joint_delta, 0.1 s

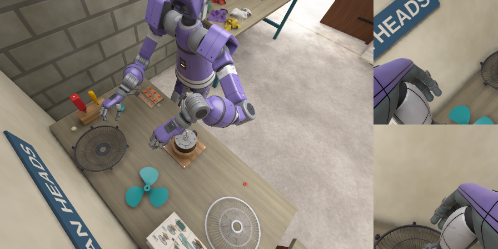R joints 35 15 -38 108 -10 -63 60, 547 -20 215, 46 29 -84, 89 -19 42, 34, tips 15 22 125, 21 72 126, 4 71 126, -13 72 121. L joints 52 62 -14 111 67 -80 13, 487 320 381, 15 -4 -99, -96 25 -15, 46, tips 15 -16 124, 24 -77 126, 6 -77 126, -10 -40 66. Torso joints 523. Base. Camera 665 565 1040, -41 -31 -86, -70 71 8

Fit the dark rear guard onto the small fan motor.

R501439399421325452572501t500500500i500500500m500499500r500500500 L498499499499499501499501t500500500i500500500m500500500r500500499 B500500500
